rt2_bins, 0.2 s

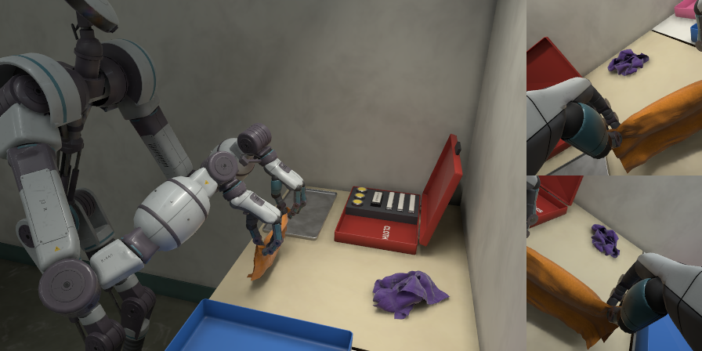R 620 -49 151, 0 0 -100, 100 1 0, 0, tips 22 52 152, 29 70 154, 6 68 153. L 623 170 152, 0 0 -100, -100 0 0, 0, tips 23 -52 151, 30 -70 154, 6 -69 153. Base. Camera 974 -1063 802, -30 87 -38, 94 33 0

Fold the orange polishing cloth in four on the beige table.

0 126 128 130 128 128 128 255 128 128 128 128 128 128 128 128 128 126 128 130 128 128 128 255 128 128 128 128 128 128 128 128 128 128 128 128
